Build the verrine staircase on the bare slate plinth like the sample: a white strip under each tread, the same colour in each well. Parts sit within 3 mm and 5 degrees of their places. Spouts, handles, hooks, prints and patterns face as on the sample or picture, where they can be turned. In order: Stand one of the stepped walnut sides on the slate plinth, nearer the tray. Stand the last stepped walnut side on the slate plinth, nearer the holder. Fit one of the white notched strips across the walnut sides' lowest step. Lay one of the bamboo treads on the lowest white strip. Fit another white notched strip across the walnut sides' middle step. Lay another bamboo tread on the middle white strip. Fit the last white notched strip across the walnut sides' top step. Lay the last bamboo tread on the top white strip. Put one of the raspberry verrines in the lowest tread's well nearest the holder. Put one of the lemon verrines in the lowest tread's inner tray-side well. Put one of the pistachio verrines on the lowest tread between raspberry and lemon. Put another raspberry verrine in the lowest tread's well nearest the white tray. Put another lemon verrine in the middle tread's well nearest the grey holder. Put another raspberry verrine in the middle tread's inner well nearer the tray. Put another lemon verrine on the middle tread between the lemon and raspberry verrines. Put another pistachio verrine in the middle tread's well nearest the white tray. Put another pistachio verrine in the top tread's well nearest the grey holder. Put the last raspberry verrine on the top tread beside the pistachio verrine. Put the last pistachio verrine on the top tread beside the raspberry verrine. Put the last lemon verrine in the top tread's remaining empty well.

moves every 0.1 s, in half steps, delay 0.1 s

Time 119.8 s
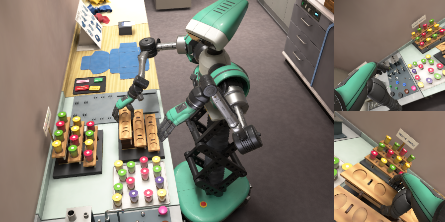C540 R436787579503600491402501479055t515512624i521583626m504582625r488580622l473583609e464735674 L501710470499600500597501523096t515512623i521394624m504394625r487393622l472396602e569732481

R503510500
R500510500
R499510501
R499510501
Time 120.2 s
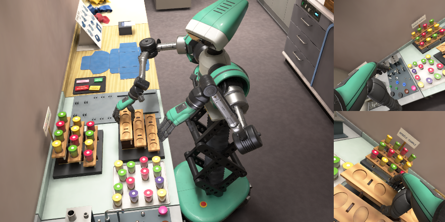C540 R436789579503600491402501478055t515512624i521583626m504582625r488580622l473583609e464736675 L501710470499600500597501523096t515512623i521394624m504394625r487393622l472396602e569732481

R500512500
R500512500
R500510500
hold
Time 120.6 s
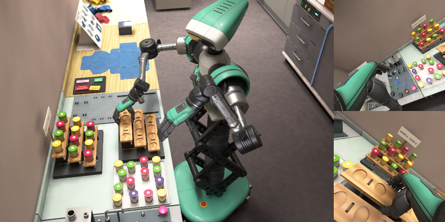C540 R436791579503600491402501479055t515512624i521583626m504581625r488580622l473583609e465737674 L501710470499600500597501523096t515512623i521394624m504394625r487393622l472396602e569732481

hold
hold
Li501500500r500508501l500501501
Li502500500m501500500r500538496l502520507
Lm502500500r502563471l505552498
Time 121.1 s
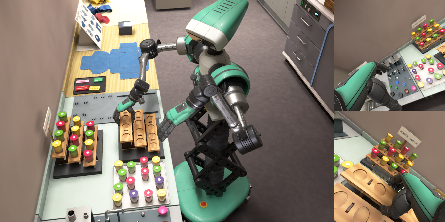C540 R436791579502600491402500479055t515512624i521583626m504581625r488580622l473583609e465737674 L501710470499600500597501523096t515512623i522395624m504394625r487406623l472400605e569732481

Li502500500r502554450l507563471
Lr502527451l505542452
Lr501505472
Ll500500482
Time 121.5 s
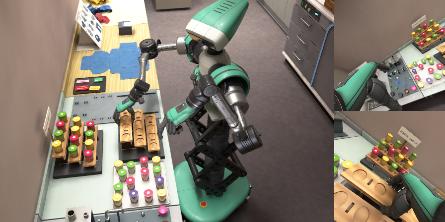C540 R436791579502600491402500479055t515512624i521583626m504581625r488580622l473583609e465737674 L501710470499600500597501523096t515512623i524395624m506394625r490460569l478462565e569732481

hold
Rt500509500i500495500m501497500r500498500l500499500 Lr500500499l501500498
Rt500499500i500499500m500499500r500499500l500499500 Lr500500499
Ri500501500m500501500r500501500l500501500
R501502501t500499500i500502500m500502500r500502500l500503500
R501492501t500499500i500503500m500503500r500503500l500504500 L496506504500502500500t500495501i500509501m500506500
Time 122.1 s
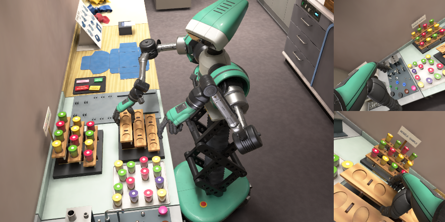C540 R436792579503600491402501479059t516509624i521584626m504583625r488581622l473584609e465737674 L501710470499600500597501523096t515512623i524395624m506394625r490460566l479461560e569732481

R500474500t500498500i500503500m500503500r500504500l500504500 L490520513500508500500t500489501i500514501m500511500
R500470500t500495500i500505500m500505500r500507500l501504500 L480542522500514500500t500489501i500514500m500512500e499530504
Ri500503500r500506500 L471564531500518500500t500487500i500511500m500512500e506542509
R500492511m500503500 L466582536500522500500t500488500i500512500m500512500e507554513
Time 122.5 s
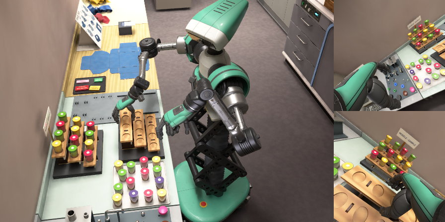C540 R436787579503600491402501478068t516505624i521589626m504588625r488588622l473589609e464735675 L497718475500600500599500514076t515500624i524411625m506407625r490460566l479461560e569738482

R497488531l499502500 L463590542500524500500t500487500i500506500m500512500
R495478558503500500500 L460594545501526499500t500494500i500505500m500505500
R495468581t499500500 L458594546501526499500t500496500i500503500m500505500
R495464595503498500500 L460596545500526500500t500498500i500502500m500501500
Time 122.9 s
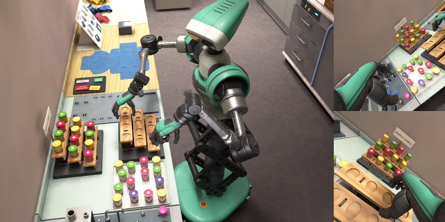C540 R436783590502600492402501479070t515504624i521589626m504589625r487589622l472590609e467733685 L488738484501600500600499496056t515489624i524419625m506417625r490460566l479461560e569750486

R493464599504498501500 L460596545500526500500t501486499i499507500m500508499r500499498l500499498
R493464599 L460594545501526501500t500499500i500501500m500501500r500499500l500499500
R493462599503500500500 L461594543501526501500t500489499i500506500m500507499r500500499l500500499
R493462599504500499500 L461596543500526500500t499505500i500497500m501498500r500500501l500500501
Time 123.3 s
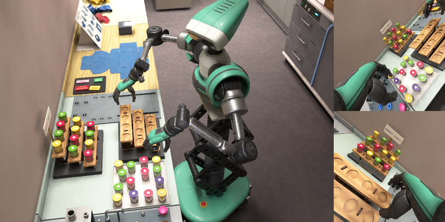C540 R435776611501600494403500478069t515504624i521589626m504589625r487589622l472589609e476728704 L480759493501600501597499477045t515482624i524423625m506422625r490459566l479461559e569760491

R493464599506500500500 L461596543500526500500
R493466599 L461596543500526500500i500496500r500500501
R493466599503500500500 L460596542500526500500
R493466599503500500500 L460596542501526501500
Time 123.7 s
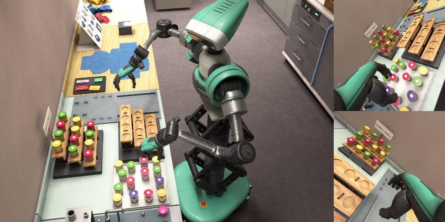C540 R434768632501600496403500478069t515504624i521589626m504589625r487589622l472589609e490725719 L472780503502600500591498459050t515485624i523420625m507420625r490460566l479461560e568765494

R493468602506500500500 L461596541501524501500
R495476592 L464592538500522500500
R496486576503500500500 L467584535500520500500
R495494552 L474568525500516500500
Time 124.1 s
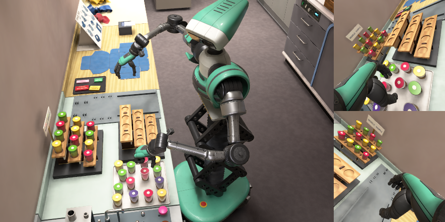C540 R433763651500600498403500478069t515504624i521589626m504589625r487589622l472589609e505723728 L465800511502600500583498444051t515486624i524420625m507420625r490460566l479461560e562771498

R497500525 L484546515501510501500
L493524507
R500502500 L497510503500502500500
hold
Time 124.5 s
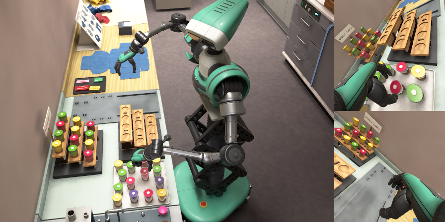C540 R433763654501600499403500478069t515504624i521589626m504589625r487589622l472589609e507723729 L462807513502600501580498440051t515486624i524420625m507420625r490460566l479461560e560773499

hold
hold
R501500499
hold
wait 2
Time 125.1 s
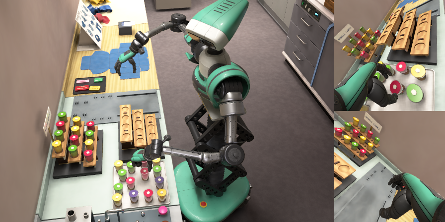C540 R433763654501600499403500478069t515504624i521589626m504589625r487589622l472589609e507723729 L462807513502600500580498440051t515486624i524420625m507420625r490460566l479461560e560773499

L503510497500498503500
L506522494501498504500
L504528496
L501526499t500497500i500503500m500502500
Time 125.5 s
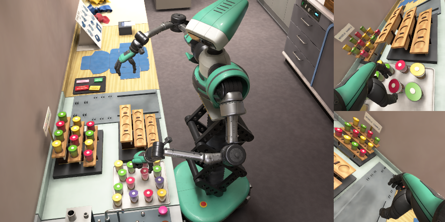C540 R433763654501600499403500478069t515504624i521589626m504589625r487589622l472589609e507723729 L463810513501600501581500441051t515486624i524420625m507420625r490460566l479461560e562774500

L500522500t500494500i500505500m500504500
L500516500i500505500m500504500
L500508500i500505500m500504500
Lt500496500i500505500m500504500
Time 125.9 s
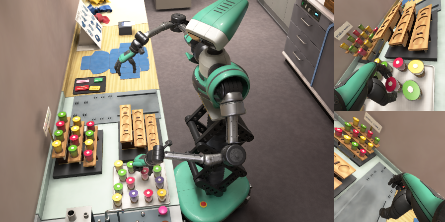C540 R433763654501600499403500478069t515504624i521589626m504589625r487589622l472589609e507723729 L463814513501600501581500441041t515481624i524425626m507424625r490460566l479461560e563774501

Lt500502500i500501500m500504500
Lt501500500i500501500m499500500
Lt501495500i500503500m500501500r500500499l500500499
Lt501489498i500505499m500502499r500500497l500500497
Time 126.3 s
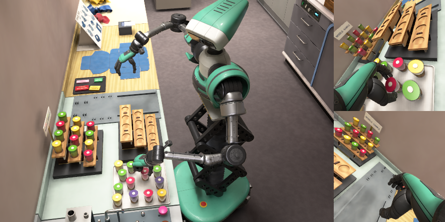C540 R433763654501600499403500478069t515504624i521589626m504589625r487589622l472589609e507723729 L463814513501600501580500441040t515482624i524427626m506426625r490460566l478461560e563774501

L501496501t501488498i499506499m500504499l501500497
L500480503m500505499r500500497
L500460503t501489499i499508499m500506499r500500497l501499498
L500438508l501500498
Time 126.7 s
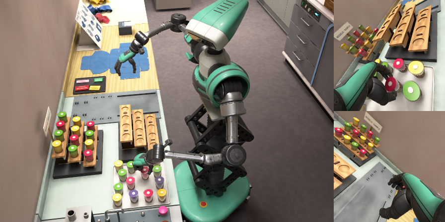C540 R433763654501600499403500478069t515504624i521589626m504589625r487589622l472589609e507723729 L463810513501600501580500441038t515480624i524427626m506427625r490460562l479460557e563774500

L501424518t500489498r500500497l500500498
L500420534500502500500r500500497l500500498
L499422548
L501432564500504500500t501488498r500499497l500499498
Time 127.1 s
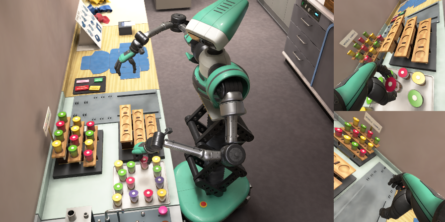C540 R433763654501600499403500478069t515504624i521589626m504589625r487589622l472589609e507723729 L463796518500600501580500440038t514480624i524428626m507427625r490460559l479460554e561771498

L499444576500504500500
L499456588500506500500
L499466596500506500500t502488498r500499499l500499498
L500478603500506500500
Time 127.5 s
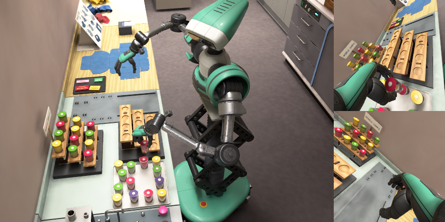C540 R433763654501600499403500478069t515504624i521589626m504589625r487589622l472589609e507723729 L463784538500600500578500437038t514480624i524428626m507427625r490459557l478459552e552771499

L500486606
L500492606503506500500r499499499
L500496606503506500500
L500496609500506500500e446524545
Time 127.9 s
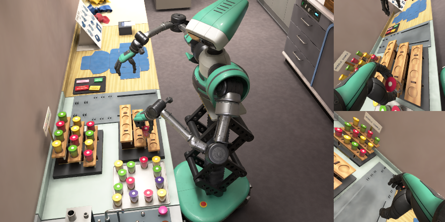C540 R433763654501600499403500478069t515504624i521589626m504589625r487589622l472589609e507723729 L464783560501600501575500434038t515480624i524428626m507427625r490458556l478458551e542775505

L500498609500506500500e443524550
L499500607500506500500e446520553
L500502606501506501500
L500506606501506501500
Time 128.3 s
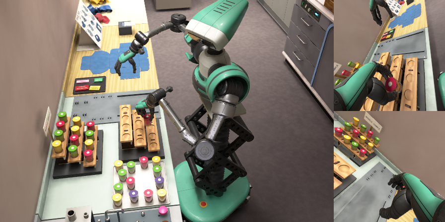C540 R433763654500600499403500478069t515504624i521589626m504589625r487589622l472589609e507723729 L464783583501600500572499431038t515480624i524428626m507427625r490458556l478458551e531779516

L500514603
L499522596500504500500
L500530586501506501500
L501536564
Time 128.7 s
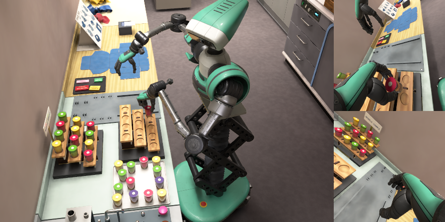C540 R433763654501600499403500478069t515504624i521589626m504589625r487589622l472589609e507723729 L464788604501600500569499428038t515480624i524428626m507427625r490458556l478458551e524781528

L501536541
L501530521500502500500
L500524508
L499516501
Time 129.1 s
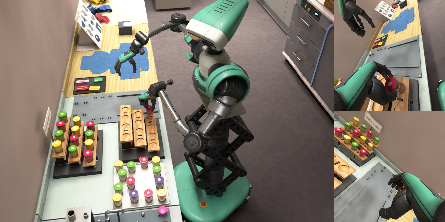C540 R433763654501600499403500478069t515504624i521589626m504589625r487589622l472589609e507723729 L464794610501600500568499427038t515480624i524428626m507427625r490458556l478458551e524783531

L500508500
hold
hold
hold
L500502500
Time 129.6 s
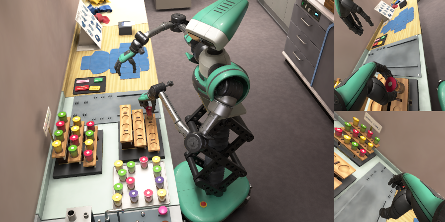C540 R433763654501600499403500478069t515504624i521589626m504589625r487589622l472589609e507723729 L464796610501600500568499427038t515480624i524428626m507427625r490458556l478458551e525783531

L500506500503500500500
L501510499
L501510499503500500500
L500508500
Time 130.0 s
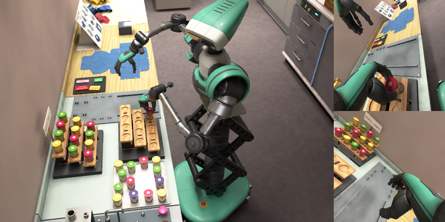C540 R433763654501600499403500478069t515504624i521589626m504589625r487589622l472589609e507723729 L464798610501600502568501427038t515480624i524428626m507427625r490458556l478458551e526784531

L500508500
L500508500
L500508500
L500506500
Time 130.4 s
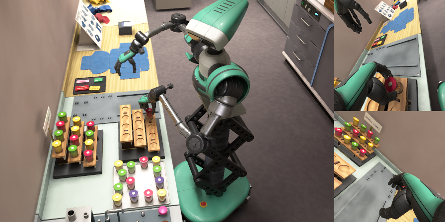C540 R433763654501600499403500478069t515504624i521589626m504589625r487589622l472589609e507723729 L464799610501600502568501427038t515480624i524428626m507427625r490458556l478458551e527784530

L500506500
L501506499
hold
hold
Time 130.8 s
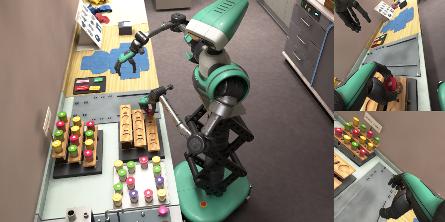C540 R433763654501600499403500478069t515504624i521589626m504589625r487589622l472589609e507723729 L464801610501600502568501427038t515480624i524428626m507427625r490458556l478458551e528785530

L500500500
R500500500
Lt500494499i500503499m500502499
Lt500499500i500500501m500501500
L500498500t500501500i500499500m500499500
Lt500502500i500499500m500498500
L500490500t500502500i500498499m500498500
L501474499t500503500i500497500m500497500
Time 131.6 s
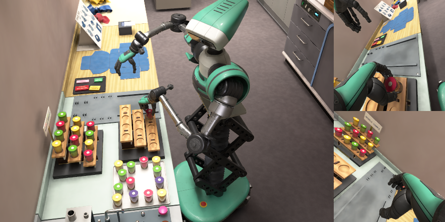C540 R433763654501600499403500478069t515504624i521589626m504589625r487589622l472589609e507723729 L464800610501600502568501427042t515482624i524426626m507425625r490458556l478458551e528784530

L500460497t500505500i500493500m500495500r500500503l500501503
L494458494500498500500t500503500i499495500m500496500r500501504
L483460483r500502507l501502506
L471462464500498500500l500501504
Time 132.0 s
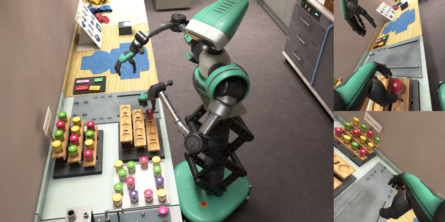C540 R433763654501600499403500478069t515504624i521589626m504589625r487589622l472589609e507723729 L463792609501600502569501428051t515486624i524420626m507420625r490459560l478460554e524782531

L455462446500496500500r500500504l500500503
L447468432499494499500r500500502l500500502
L443474422i500501500r500500502
L443480416500496500500
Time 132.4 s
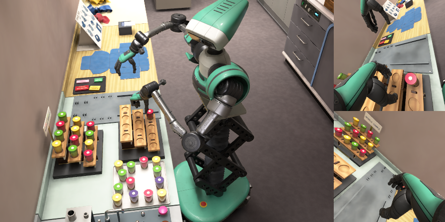C540 R433763654501600499403500478069t515504624i521589626m504589625r487589622l472589609e507723729 L452785595501600502571500430051t515486624i523420626m507420625r490459564l478460558e520777526

L446486413500494500500r500500502l501500501
L450490409500494500500
L454492408499494501500
L460494405499494501500
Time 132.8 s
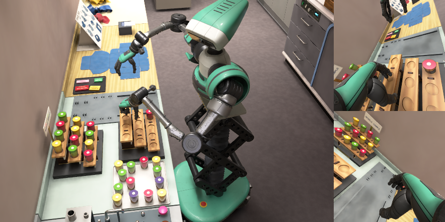C540 R433763654501600499403500478069t515504624i521589626m504589625r487589622l472589609e507723729 L441782576501600502574501433051t515486624i523421626m507420625r490459566l479460559e520773519

L464498403500494500500l500501501
L467500401500494500500
L473502401499494501500
L478508401499494501500
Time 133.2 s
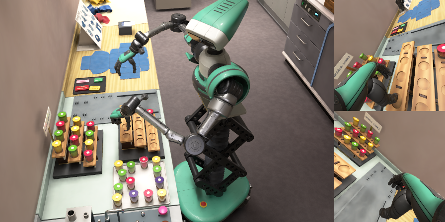C540 R433763654501600499403500478069t515504624i521589626m504589625r487589622l472589609e507723729 L433782556501600502577501436051t515486624i523421626m507420625r490459566l478461560e521770513

L484518404499494499500
L487530407499494499500
L491540416499494501500
L497552428
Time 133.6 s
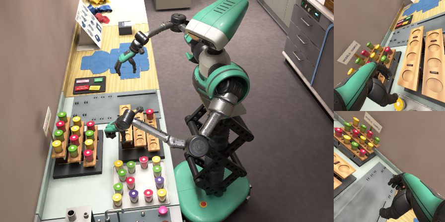C540 R433763654501600499403500478069t515504624i521589626m504589625r487589622l472589609e507723729 L430788536501600502579500439051t515486624i523421626m507420625r490459566l478461560e525768508

L498560443500498500500
L499564462500498500500
L500558477
L500548489
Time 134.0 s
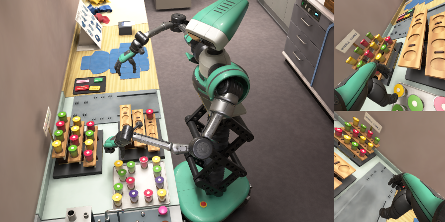C540 R433763654501600499403500478069t515504624i521589626m504589625r487589622l472589609e507723729 L430801527501600502580500440051t515486624i523421626m507420625r490459566l478461560e528770508

L500534497
L500520500
L500510500
hold
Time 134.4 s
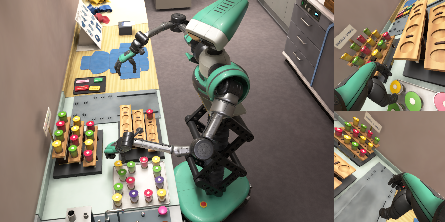C540 R433763654501600499403500478069t515504624i521589626m504589625r487589622l472589609e507723729 L430807526501600502580501440051t515486624i523421626m507420625r490459566l478461560e529771509

hold
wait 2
L501510499
L503520497
L501526499
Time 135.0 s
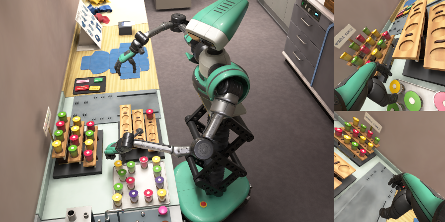C540 R433763654501600499403500478069t515504624i521589626m504589625r487589622l472589609e507723729 L430809526501600502580500440051t515486624i523421626m507420625r490459566l478461560e529772509

L500526500t500497500i500503500m500503500
L501524501t500495500i500505500m500505500
L503518500t500495500i500506500m500505500
Lt500495500i500506500m500505500
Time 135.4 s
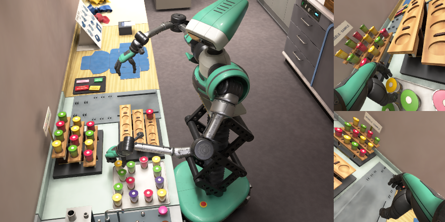C540 R433763654501600499403500478069t515504624i521589626m504589625r487589622l472589609e507723729 L430814526501600502580500440043t515482624i523425626m507424625r490459566l478461560e530773510

Lt500496500i500506500m500505500
Lt501500500i500502500m499500500
L499500499t501495499i500503499m500501499r500500499l501499499
Lt501490499i500504499m500503499r500500497l501499498
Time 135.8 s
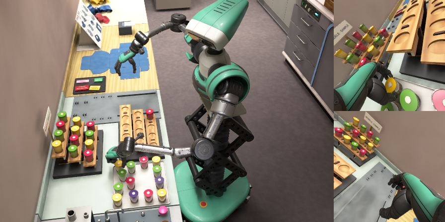C540 R433763654501600499403500478069t515504624i521589626m504589625r487589622l472589609e507723729 L430814526501600502580500440040t515482625i524428626m506426625r490459566l479461560e530773510

Lt500487498i500506499m500505499l501500497
L500496500i499506499r500500497l501500497
L501480501t500488498i499508499m500507499r500500497
L501458501t501488498r500500497l501500498
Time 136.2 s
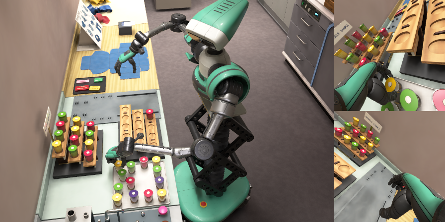C540 R433763654501600499403500478069t515504624i521589626m504589625r487589622l472589609e507723729 L430813526501600502580500440038t515480624i524428626m506427625r490460563l479461556e530773509

L504436501m500507498r500500497l500500498
L510420502499500499500i499507498r500500497l500500498
L517408503
L525404506r500499497l500499498
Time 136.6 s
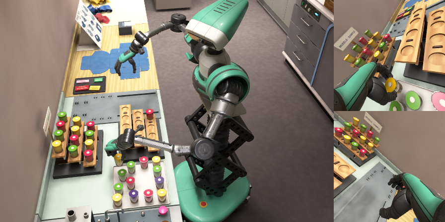C540 R433763654501600499403500478069t515504624i521589626m504589625r487589622l472589609e507723729 L432797526501600501580500440038t515481625i524429626m507427625r490460559l479461554e529769506

L537412512500502500500
L546420516500504500500
L556432523501506499500m500505499r500499498l500499499
L563446530500506497500
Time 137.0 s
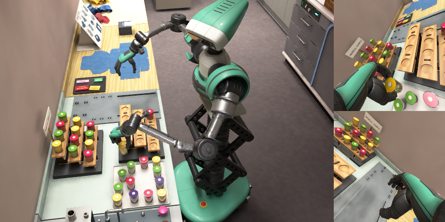C540 R433763654501600499403500478069t515504624i521589626m504589625r487589622l472589609e507723729 L441779529500600501579500438038t515481625i524429625m507427625r490459557l479459552e533766502

L567464540500506497500e530506490
L569478547501506499500t502487498r500499499l500499499
L567494557501508499500
L563508564499508499500
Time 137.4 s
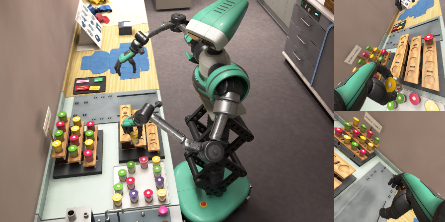C540 R433763654501600499403500478069t515504624i521589626m504589625r487589622l472589609e507723729 L455774539501600500576500435038t515481625i524429625m507427625r490458556l478458551e540768500

L554522573499508499500
L544532580501508499500
L536538585501508499500
L527542588501506499500
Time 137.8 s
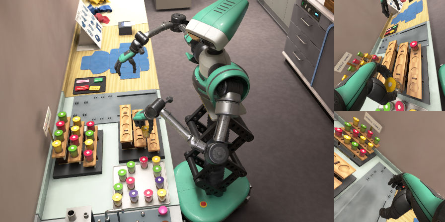C540 R433763654501600499403500478069t515504624i521589626m504589625r487589622l472589609e507723729 L466780555501600499572499431038t516481625i524429625m507427625r490457556l478458551e544772502

L519546585501506499500
L512550581500506500500
L505548565
L502542545500502500500
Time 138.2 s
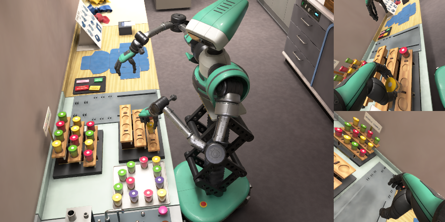C540 R433763654501600499403500478069t515504624i521589626m504589625r487589622l472589609e507723729 L469790570502600499570498428038t516481625i524429625m507427625r490457556l478458551e544777506

L501532524
L501520510501502501500
L499510501
L500506500
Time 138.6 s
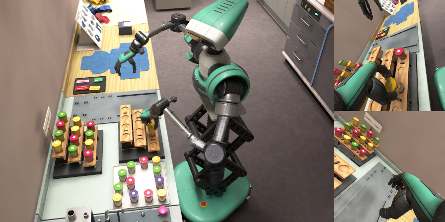C540 R433763654501600499403500478069t515504624i521589626m504589625r487589622l472589609e507723729 L469796575501600499569499427038t516481625i524429625m507427625r490457556l478458551e545780510

hold
hold
hold
L500500500
L501504499500500503500
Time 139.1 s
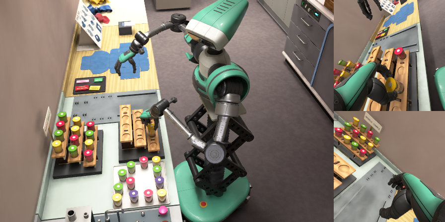C540 R433763654501600499403500478069t515504624i521589626m504589625r487589622l472589609e507723729 L469797575501600499569499428038t516481625i524429625m507427625r490457556l478458551e545780510

L503508500500500506500
L503508500
L500508500
L500508500
